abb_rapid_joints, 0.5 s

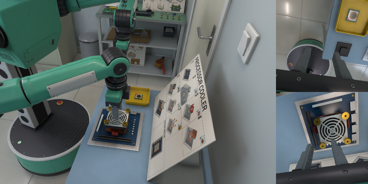R joints 92 38 -83 85 -90 98 34, 668 -228 135, 1 0 -100, -22 97 -1, 40. L joints 103 29 -96 103 101 -87 88, 552 72 139, 0 -1 -100, 25 -97 1, 48. Torso joints 502. Camera 909 -684 675, -26 71 -66, 93 37 4
T_ROB_R: MoveAbsJ [91.6,38.0,-82.9,84.8,-90.1,97.9,33.8], vmax, fine, tool0;
T_ROB_R: g_MoveTo 39.8;
T_ROB_L: MoveAbsJ [102.9,28.6,-96.1,102.7,101.1,-86.9,88.0], vmax, fine, tool0;
T_ROB_L: g_MoveTo 48.4;
Set_torso [502.4];

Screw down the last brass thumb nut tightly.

T_ROB_R: MoveAbsJ [92.7,48.3,-81.1,85.7,-89.5,101.0,-40.3], vmax, fine, tool0;
T_ROB_L: MoveAbsJ [102.9,28.6,-96.1,102.6,101.1,-86.9,88.0], vmax, fine, tool0;
